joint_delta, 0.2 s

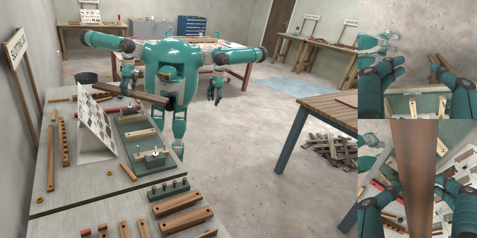R joints 101 71 -75 112 106 -91 82, 413 -200 247, 1 0 -100, 95 -32 1, 54, tips 0 -35 145, 12 36 147, -12 36 146. L joints 90 83 -69 123 -76 89 80, 369 259 213, 0 0 -100, 94 34 0, 46, tips 0 32 146, 12 -31 146, -12 -31 147. Torso joints 483. Base. Camera 1469 55 721, -86 2 -51, -3 100 8

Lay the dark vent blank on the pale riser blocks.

R500502501502500500501485t500534488i500471492m500471492 L501499500501500501502501t500500500i500500500m500499500 B504496542
